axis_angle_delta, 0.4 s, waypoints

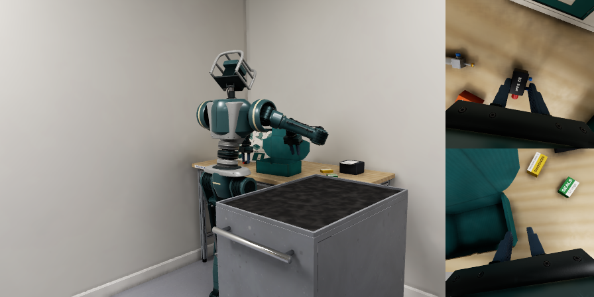R 436 -170 158, 37 2 -93, 4 -100 -1, 30. L 546 347 29, 0 0 -100, 9 -100 0, 36. Base. Camera -1516 -1424 533, 71 69 -14, 70 -72 -3

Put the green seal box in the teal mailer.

right position: 0.0 0.0 0.0
left position: -0.1 0.0 7.1; gripper: 2.6
base: 0.0 0.0 0.0
